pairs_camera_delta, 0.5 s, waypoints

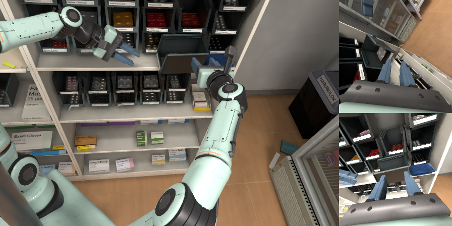R 104 -155 803, -22 -55 81, 97 -4 23, 47. L -122 -184 858, 73 33 60, -60 72 33, 26. Camera 690, 11 -57 -81

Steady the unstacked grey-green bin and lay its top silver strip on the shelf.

R: position x=+33 y=-86 z=+54 rotation rx=-4.1 ry=+3.0 rz=-2.6 grip=-5 | L: position x=+59 y=-21 z=+28 rotation rx=+13.5 ry=-3.4 rz=+11.9 grip=-10
